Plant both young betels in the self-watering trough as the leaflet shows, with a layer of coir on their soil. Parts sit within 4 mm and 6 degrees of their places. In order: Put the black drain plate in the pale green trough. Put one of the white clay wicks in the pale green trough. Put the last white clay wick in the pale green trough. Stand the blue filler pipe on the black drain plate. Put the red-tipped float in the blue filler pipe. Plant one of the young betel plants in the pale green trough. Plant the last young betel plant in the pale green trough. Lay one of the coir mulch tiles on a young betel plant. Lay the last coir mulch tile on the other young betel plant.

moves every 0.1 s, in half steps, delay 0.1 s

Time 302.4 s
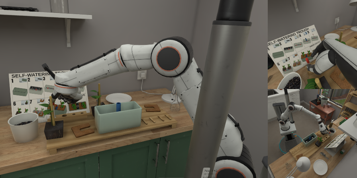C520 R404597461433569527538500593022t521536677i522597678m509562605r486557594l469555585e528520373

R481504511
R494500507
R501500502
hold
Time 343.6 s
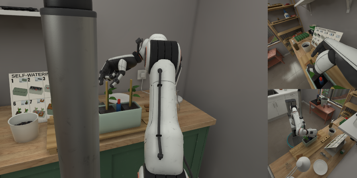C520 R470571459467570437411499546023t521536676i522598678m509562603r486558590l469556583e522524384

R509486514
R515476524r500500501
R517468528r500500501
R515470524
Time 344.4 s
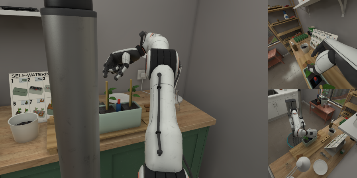C520 R474564467467570437411499546023t521536676i522598678m509562605r486557594l470556584e523531392

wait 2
Rt500495502i499507502
Rt500479503i499524503
Rt500462502i500537501
Rt501459498i501536497
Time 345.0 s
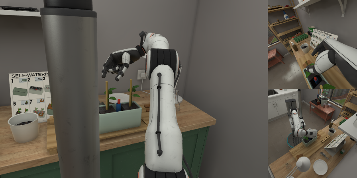C520 R474564467467570437411499546045t521522679i520615681m509562605r486557594l470556584e523531392

Rt500470495i501526495
hold
hold
hold
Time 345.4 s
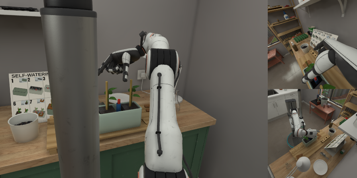C520 R474564467467570437411499546098t521485675i521648676m509562605r486557594l470556584e523531392

R515496499501502497500t500507502i500498501
R529496502503504497500t500513502i500492502
R544494503505506496500t501517501i500489501
R555496505504506494500i500489501
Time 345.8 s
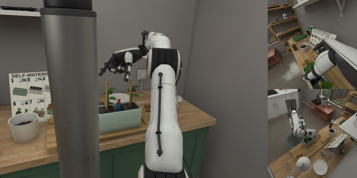C520 R478563467467571438412500548086t521495677i522642678m509562605r486557594l470556584e524531392

R567496509506508493500t500509500i500488500
R573500514507512491500t500511500i500488500
R576506517509514490500t500514500i500489500
R573512520509514490500t500511500i500489500
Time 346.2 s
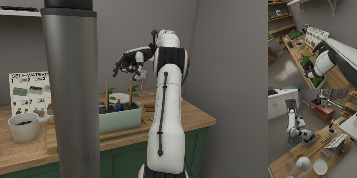C520 R493564471466576445416502555063t522510677i522626678m509562605r486557594l470556584e529529390

R571518525508516488500t500509498i500488499
R564524530508516488500t500508493i500488494
R559532534510518488500t500509486i500488485
R552538536510518488500t500507486i501488480
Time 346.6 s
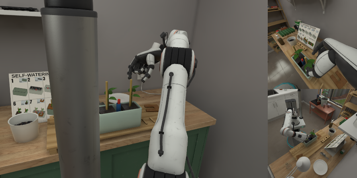C520 R508569478466582454424505565041t522523672i522610674m509562605r486557594l470556584e535529389

R546542538509520490500t500503492i502490486
R539548541509520490500t501506491i501497494
R532552541511520490500t502508493i501498499
R525554544511520490500t501504495i500498500
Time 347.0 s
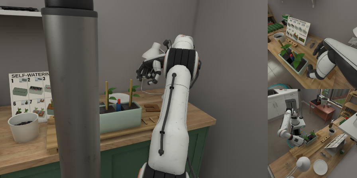C520 R517578486466586462434506575029t522530660i523598657m509562605r486557594l470556584e538530389

R522554543509520490500
R520556544508520488500t500501500i500499500
R520556544508520488500
R518556544511520490500
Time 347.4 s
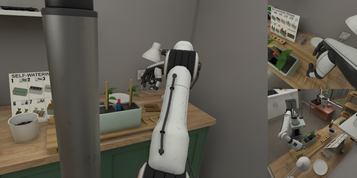C520 R523590497468590472446507584024t523534655i524597657m509562605r486557594l470556584e538531390

R518558544511520490500
R518558544508520488500
R518558544508522488500
R518556542510522488500
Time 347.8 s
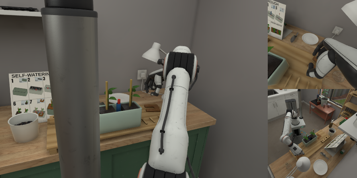C520 R528603508471594481459506591022t523536655i524597657m509562605r486557594l470556584e538533392

R518556542510520488500
R516558543508520488500
R515556541507520489500
R513544536507518489500
